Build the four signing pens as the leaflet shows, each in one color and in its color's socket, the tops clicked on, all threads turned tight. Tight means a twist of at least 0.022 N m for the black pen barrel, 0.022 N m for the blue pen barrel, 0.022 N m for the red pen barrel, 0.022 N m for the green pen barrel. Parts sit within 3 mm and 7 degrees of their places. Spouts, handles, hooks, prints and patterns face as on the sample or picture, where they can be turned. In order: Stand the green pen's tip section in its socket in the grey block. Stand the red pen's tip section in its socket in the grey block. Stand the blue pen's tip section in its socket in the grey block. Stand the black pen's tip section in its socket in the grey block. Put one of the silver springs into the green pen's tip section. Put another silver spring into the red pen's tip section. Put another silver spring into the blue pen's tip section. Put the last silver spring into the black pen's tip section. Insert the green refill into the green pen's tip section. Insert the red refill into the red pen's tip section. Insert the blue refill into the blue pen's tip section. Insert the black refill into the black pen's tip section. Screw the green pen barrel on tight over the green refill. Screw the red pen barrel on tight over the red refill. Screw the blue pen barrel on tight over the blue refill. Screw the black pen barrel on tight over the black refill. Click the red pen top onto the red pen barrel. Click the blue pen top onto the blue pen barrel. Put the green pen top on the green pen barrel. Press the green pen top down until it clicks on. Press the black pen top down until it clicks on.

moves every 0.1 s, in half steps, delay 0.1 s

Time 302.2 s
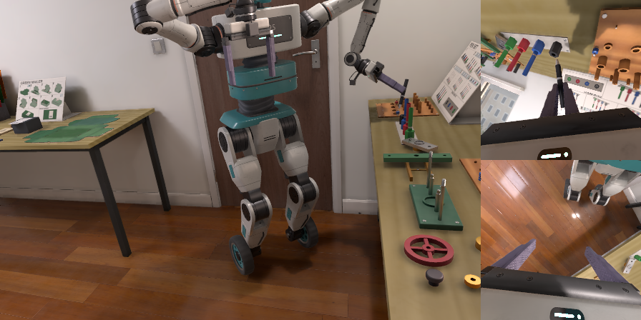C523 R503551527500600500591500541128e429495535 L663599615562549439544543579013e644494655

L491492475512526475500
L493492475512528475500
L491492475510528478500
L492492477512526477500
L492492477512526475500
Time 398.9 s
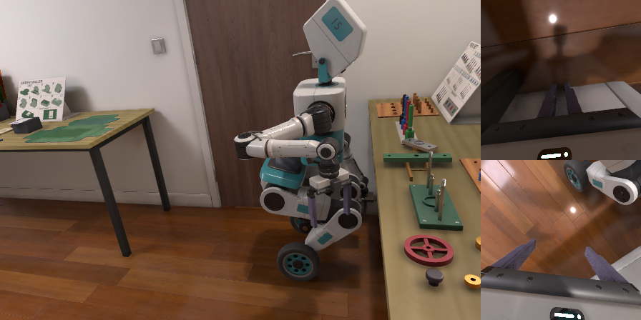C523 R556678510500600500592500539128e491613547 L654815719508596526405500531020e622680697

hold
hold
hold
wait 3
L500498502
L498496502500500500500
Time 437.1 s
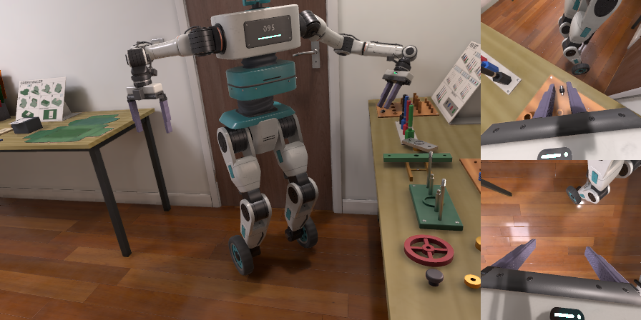C523 R407593563500600500590500456128e392528636 L653625647447582477460500592023e624555697

L498518502
L500516502502500500500
L500512500
L500506498
L500504500
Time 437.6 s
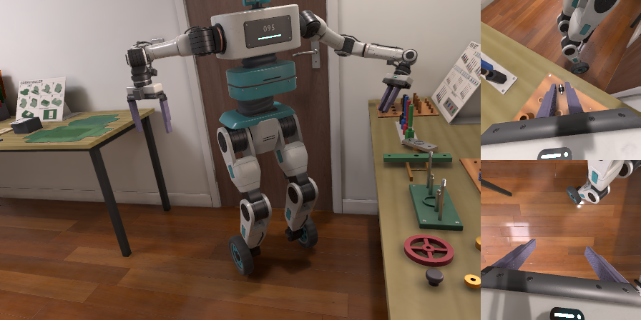C523 R407593563500600500590500456128e392528636 L653629647447582478461500592023e624555696

hold
hold
hold
L500500500500500500477
hold
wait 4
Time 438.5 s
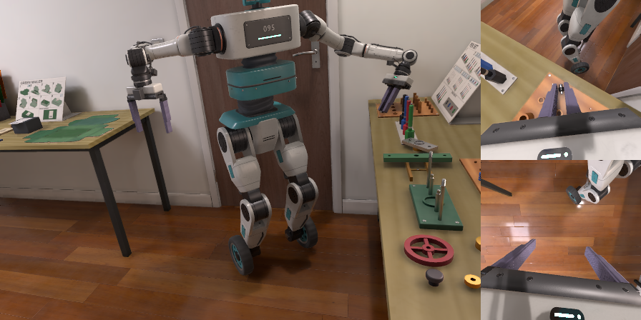C523 R407593563500600500590500456128e392528636 L653629647447582478461500592013e624556696

hold
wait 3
L500482500
L500462500
L500440500
L498422500
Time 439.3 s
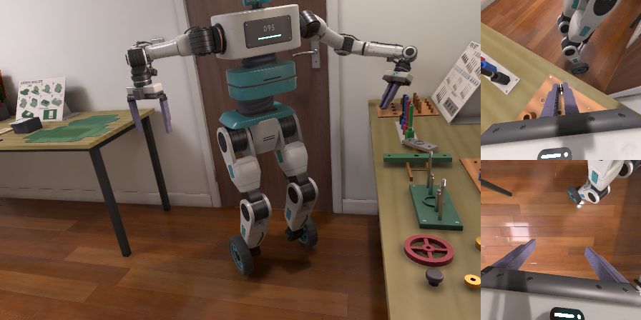C523 R407593563500600500590500456128e392528636 L653624647447582478461500592013e623554697

L498410500
L500410498498504498500e502478512
L502432487494512489500e500484510
L502458479490518477500
L504480475487522474500
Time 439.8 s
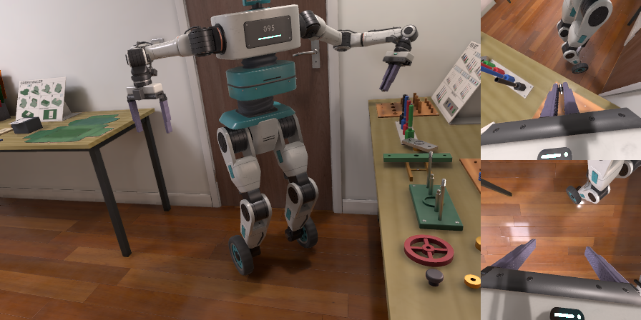C523 R407593562500600500590500456128e392528636 L653602645454586478468507595013e622550701

L505490473487522474500
L505494473487522472500
L505496475487522472500
L505496475487522472500
L505496473487524472500
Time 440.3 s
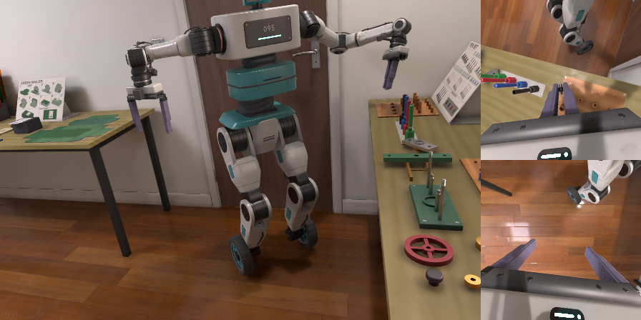C523 R407593563500600500590500456128e392528636 L655600638473593475493524597013e618553703

L503496473487524472500
L505494473487522472500
L505492473487522472500
L505494473487522474500
L505494471487522474500
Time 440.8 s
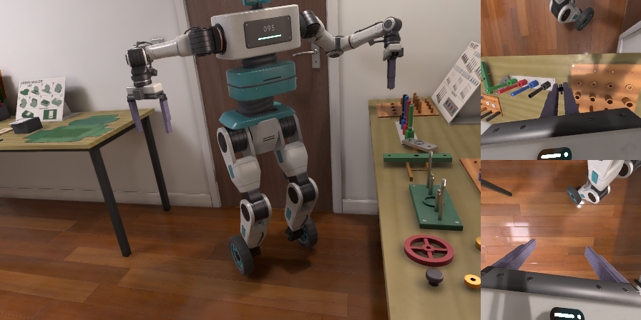C523 R407593563500600500590500456128e392528636 L656598631491595469519532593013e614556705

L503492471487522472500
L503492471487522472500
L503492471487522472500
L503492471487522472500e473512509
L503490471487522472500
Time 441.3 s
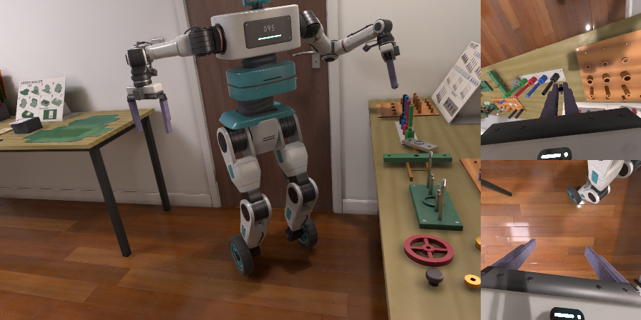C523 R407593563500600500590500456128e392528636 L657596623508590458547534581013e608561706

L503490473487522472500
L503490471487522472500
L503490471487522472500
L502490469487522472500
L500490469487522472500
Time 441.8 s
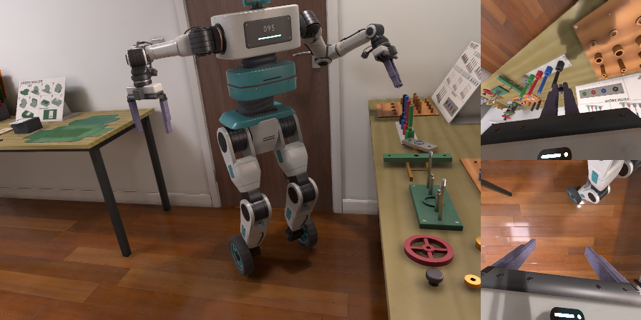C523 R407593563500600500590500456128e392528636 L658593614522579443573525563013e599566707

L501490471487522472500
L501490471487524472500
L500488469487524472500
L501490471487522472500
L499496472487520474500
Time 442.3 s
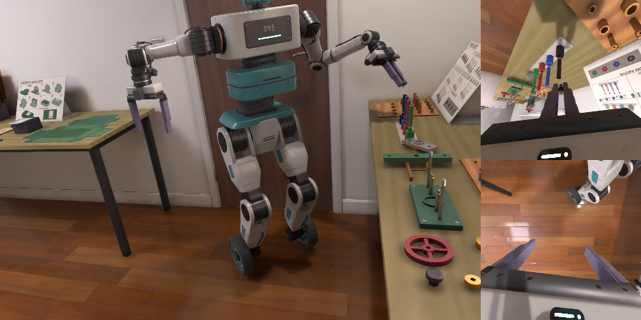C523 R407593563500600500590500456128e392528636 L658591606527565429590509543013e591570707

L498512478490516477500
L499528484493512483500
L501530492497508492500
L500526498
L498516500
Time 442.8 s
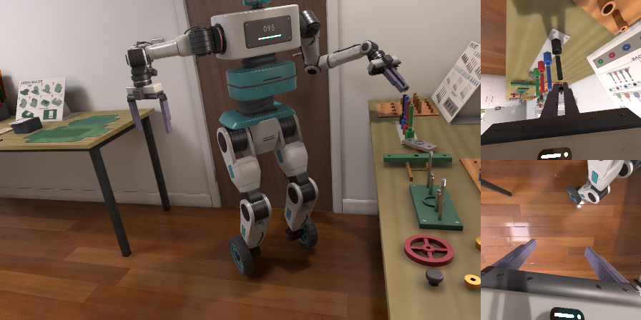C523 R407593563500600500590500456128e392528636 L658596603527557423594500533013e587574706

hold
L500500500
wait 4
L502502502
hold
L502502502
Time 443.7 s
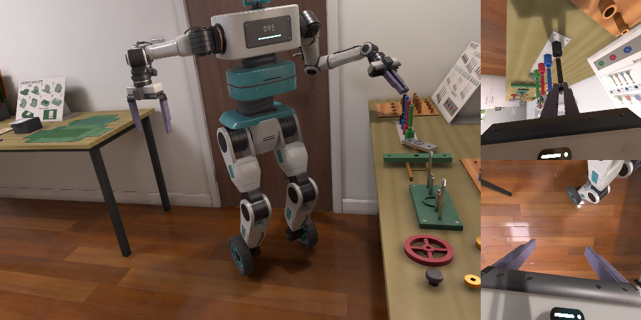C523 R407593563500600500590500456128e392528636 L658597603527557423594500533013e586574705

L502504500
L500506500
L500508500
L500510500
L500508500
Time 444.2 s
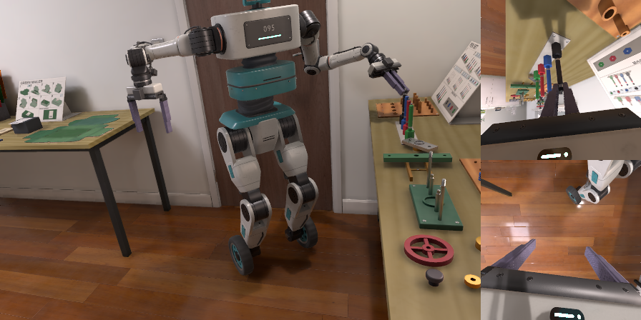C523 R407593563500600500590500456128e392528636 L659599603527557423594500533013e586574705

hold
hold
hold
hold
L500502500500500500510
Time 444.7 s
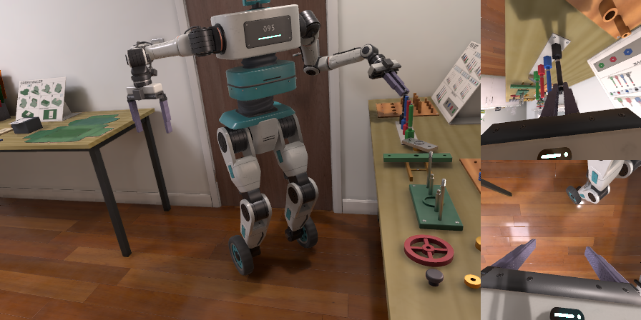C523 R407593563500600500590500456128e392528636 L658599603527557423594500534013e586574705

hold
hold
hold
hold
hold
hold
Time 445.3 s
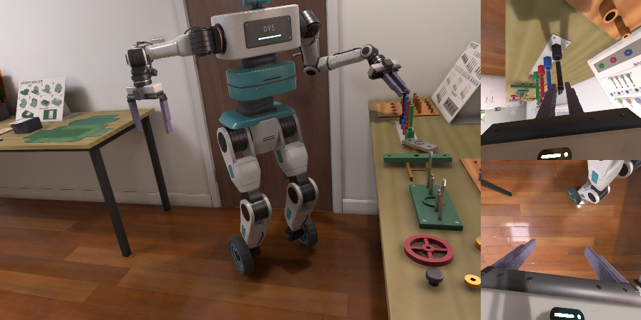C523 R407593563500600500590500456128e392528636 L658599603527557423594500534023e586574705

hold
L500500500506500501500
L500500498513500504500
L502500498520500507500
L502500498526500509500
L502498498530500511500
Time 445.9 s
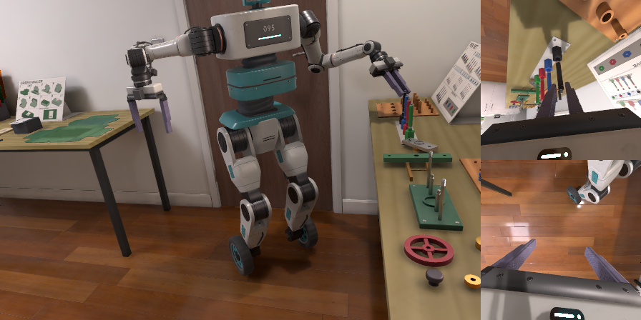C523 R407593563500600500590500456128e392528636 L659599602525566430594500533023e592572705

L500498498532500510500
L500498498533500512500
L500498500533500512500
L500498500533500512500
L500496500532500510500
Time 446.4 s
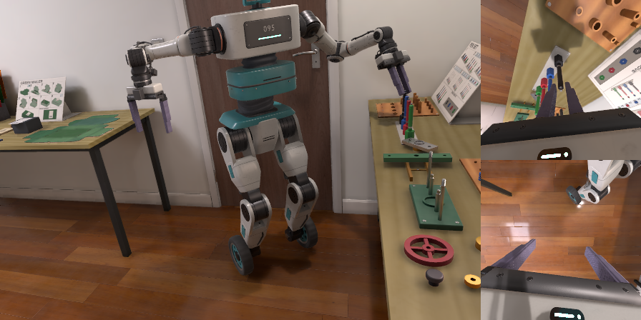C523 R407593563500600500590500456128e392528636 L659599602516588456594500534023e619559698

L500496500532500510500
L500496500533502512500
L500494500535502512500
L500492500532500510500
L500492500528500509500
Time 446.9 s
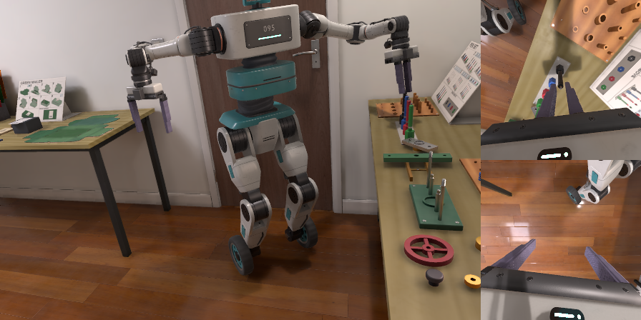C523 R407593562500600500590500456128e392528636 L659597602505599486594500533023e639537685

L500494502524500508500
L500494500516500507500
L500496500509500504500
L500500500504500501500
L500500500
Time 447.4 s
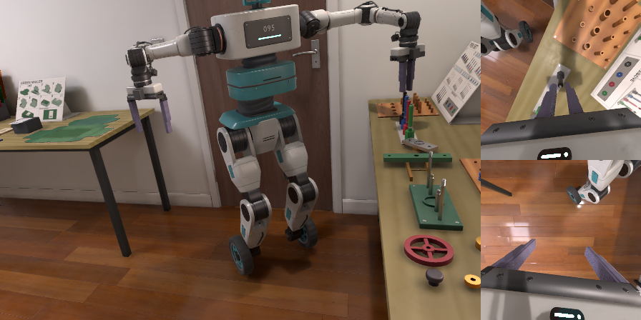C523 R407593563500600500590500456128e392528636 L659596602500600500594500533023e644521676

hold
hold
hold
L498502498500500500477
L498506498
hold
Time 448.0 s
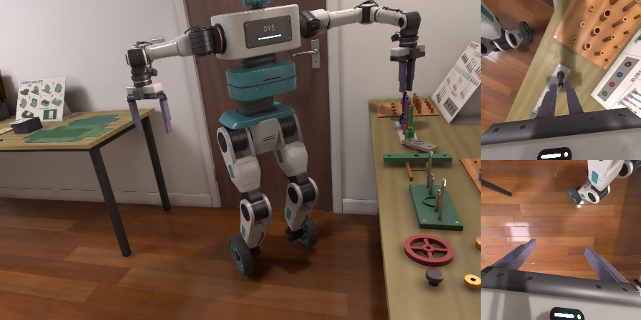C523 R407593563500600500590500456128e392528636 L658597602500600500594500533023e644520675

hold
hold
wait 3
L500504500
L500510500
L500516502
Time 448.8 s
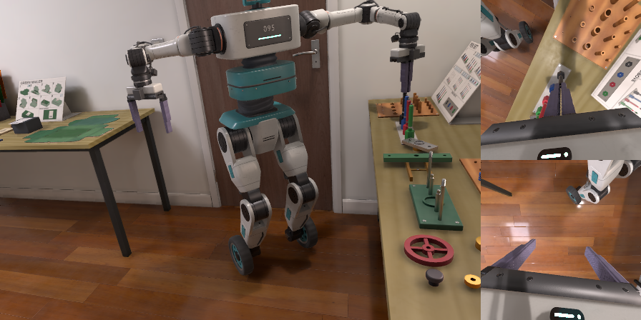C523 R407593563500600500590500456128e392528636 L658597602500600500594500533005e644520675

L500522502
L501528504
L499532504
L499532504
hold
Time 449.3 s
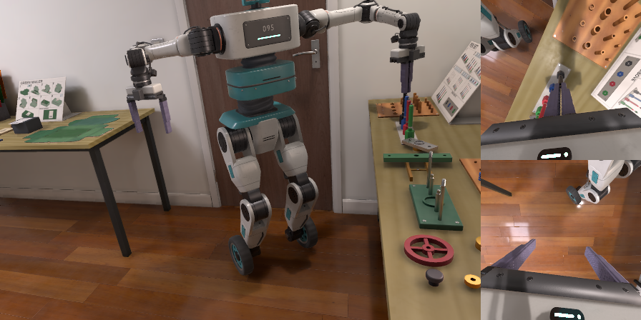C523 R407593563501600500590500456128e392528636 L658597601501600499594499533005e644519675

L499530506
L499522506
L499514506
L499508504
L499504504502498502500
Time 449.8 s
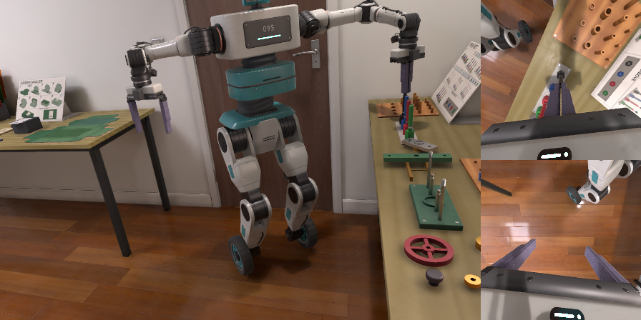C523 R407593563500600500590500456128e392528636 L658597601501600499594499533005e644520675

L499502504502492502500
L501502504500486502500
L500502502500488500500
hold
hold
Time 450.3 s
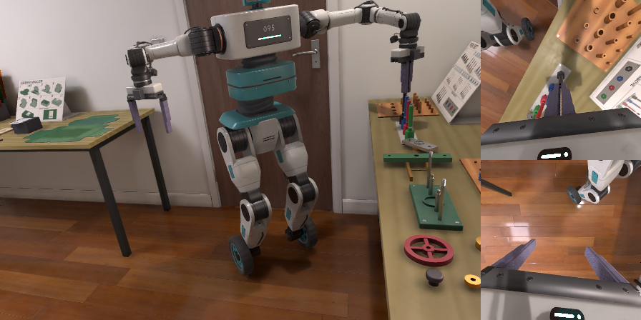C523 R407593563500600500590500456128e392528636 L658597602501600499591500541005e644520675

hold
L500502502502500502514
hold
hold
L498502502500500500500
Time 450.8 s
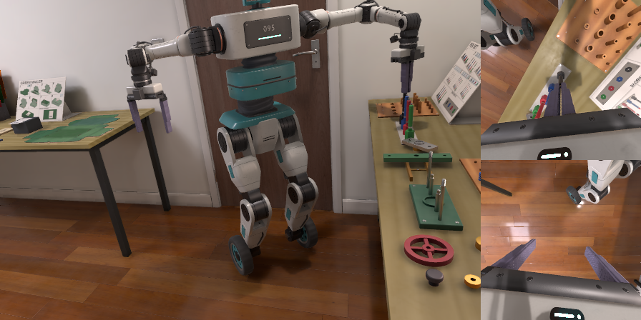C523 R407593563500600500590500456128e392528636 L659597602500600500591500541005e644520675

hold
hold
hold
hold
L500486500500500500540
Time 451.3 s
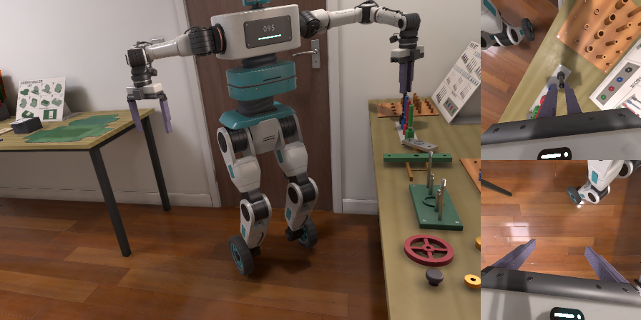C523 R407593563500600500590500456128e392528636 L658598602500600500591500541019e644520675

L498468502500500500540
L494444513500500500521
L487428529
L483436540e485560529
L480454546e484554523
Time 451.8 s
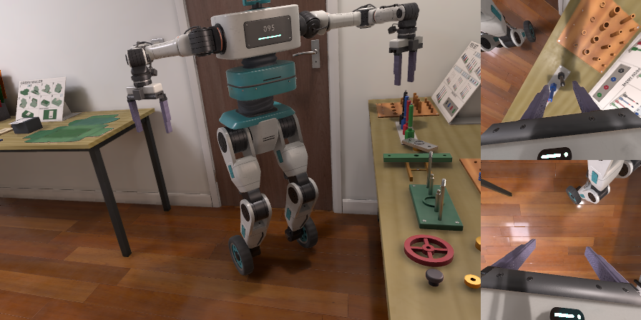C523 R407593563500600500590500456128e392528636 L656584606500600499591500541061e642530680

L485472539e487538517
L491484526e492522510
L494494513
hold
hold
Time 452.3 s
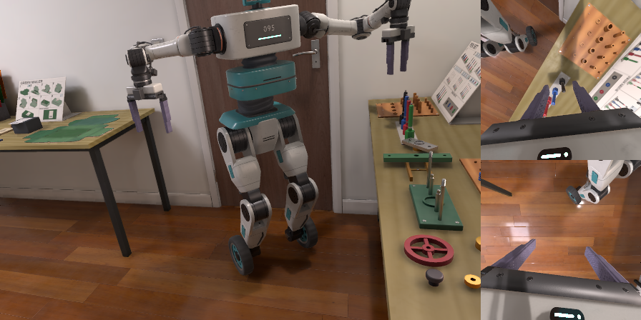C523 R407593563500600500590500456128e392528636 L653579614500600500591500541061e639537683

hold
L502508491500498500466
L507518482
L511528473500498500500
L514534467500496500500
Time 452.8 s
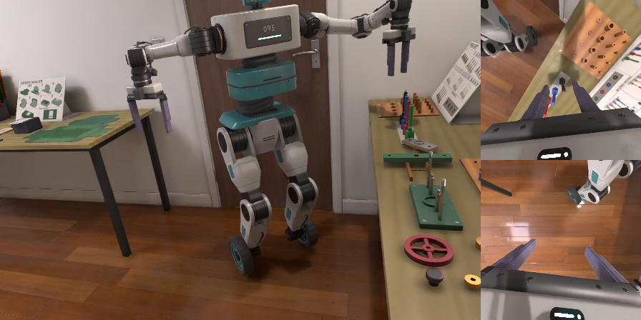C523 R407593563500600500590500456128e392528636 L654581612500600500591500541050e640535682

L517540462500494500500
L517544462498496500500
L513544471498498500500
L505542485498498500500
L501532494
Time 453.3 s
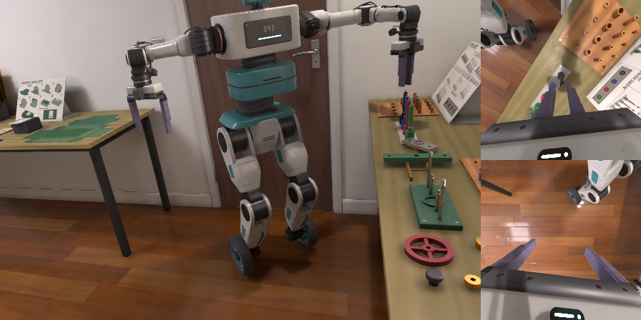C523 R407593562500600500590500456128e392528636 L658593602500600501589500545027e644520675

L502520498
hold
hold
hold
hold
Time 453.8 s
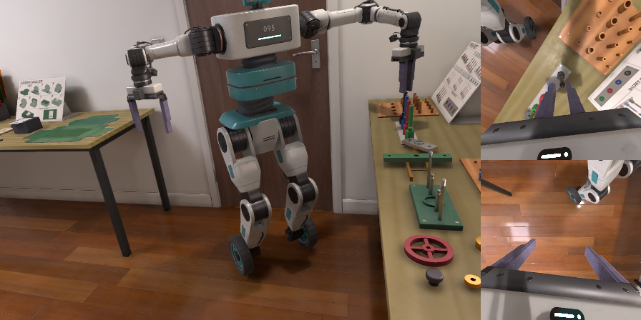C523 R407593563500600500590500456128e392528636 L659597602500600500589500545027e644520675

hold
L500500500500500500474
hold
hold
hold
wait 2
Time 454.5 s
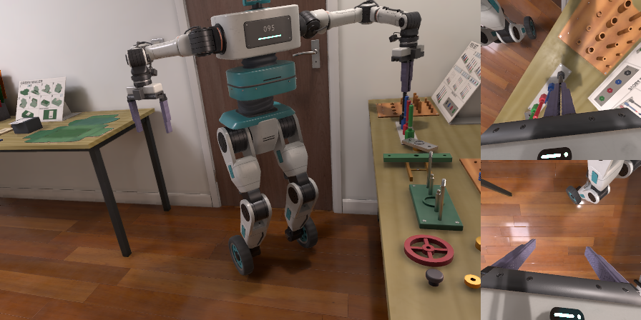C523 R407593563500600500590500456128e392528636 L659597602500600500589500545005e644520675

hold
hold
hold
hold
L500500500500500500520
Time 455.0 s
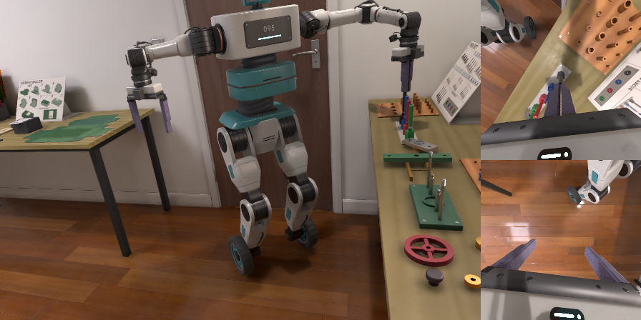C523 R407593563500600500590500456128e392528636 L659597602500600500589500545005e644520675

hold
hold
hold
hold
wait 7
L500486500500500500536
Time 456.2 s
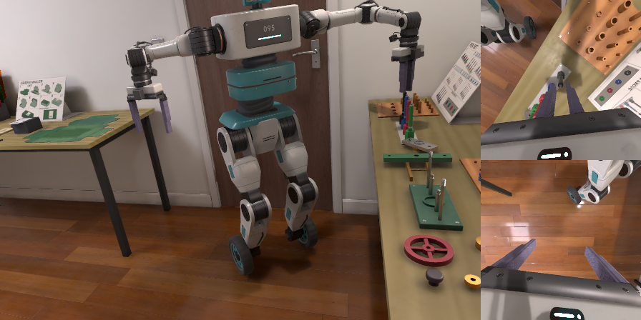C523 R407593563500600500590500456128e392528636 L659597602500600500589500545025e644520675

L498468502
L493444516
L487430529
L481436540
L480452546e484554523
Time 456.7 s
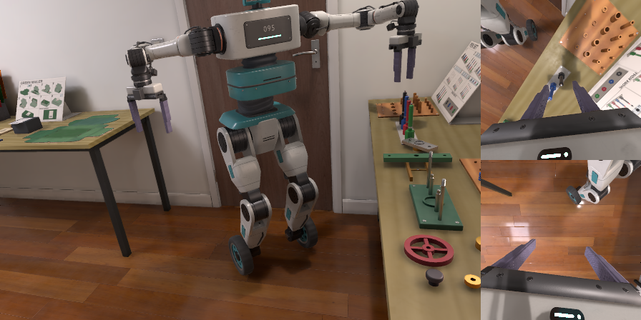C523 R407593563500600500590500456128e392528636 L656582607500600499589501545061e642531680

L485472539
L489486527
L494494511
hold
hold
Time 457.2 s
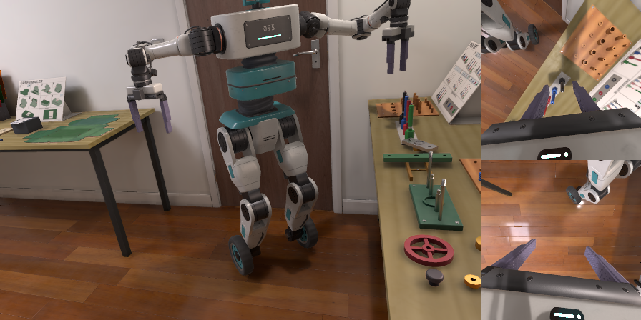C523 R407593563500600500590500456128e392528636 L653578613500600500589500545061e640537683

hold
hold
hold
hold
hold
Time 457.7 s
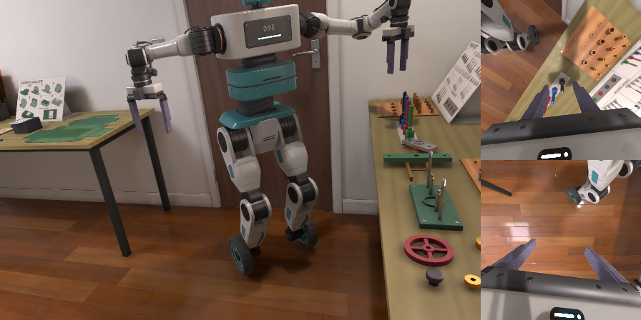C523 R407593563500600500590500456128e392528636 L653578613500600500589500545061e640536683

hold
hold
hold
hold
hold
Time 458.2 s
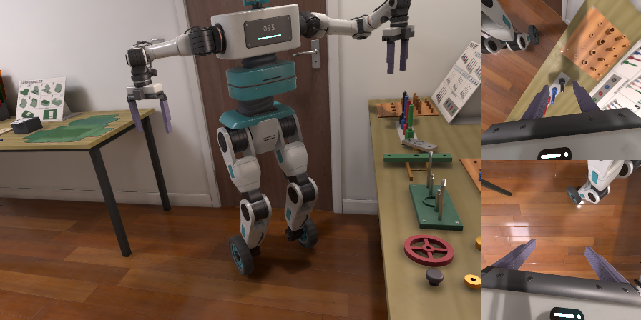C523 R407593563500600500590500456128e392528636 L653578613500600500589500545061e640536683

done
